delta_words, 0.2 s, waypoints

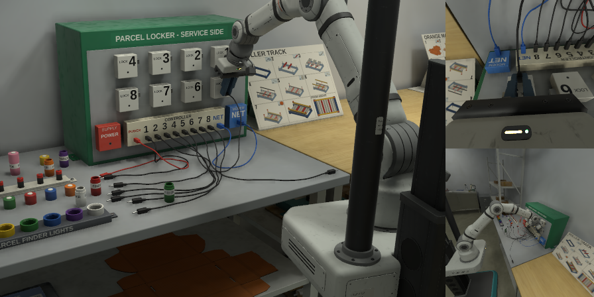R 18 428 1810, -25 89 37, -83 0 -55, 11. Base. Camera 618, 1 33 95, 100 -2 0

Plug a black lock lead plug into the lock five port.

R near 1 tipaway 1 tipleft 1 close 11
